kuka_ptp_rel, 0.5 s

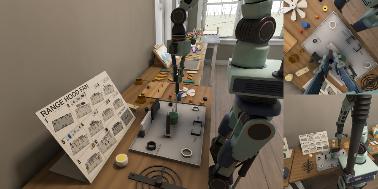R joints -41 12 -30 139 11 32 -61, 327 65 222, -1 0 -100, -89 45 0, 17. Torso joints 441. Base. Camera 176 883 535, 35 -83 -44, -93 -37 -5

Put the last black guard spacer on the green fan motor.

PTP_REL {A1 1.30, A2 2.02, A3 1.21, A4 0.28, A5 2.22, A6 -2.00, A7 -2.07}
GRIP(7.5)
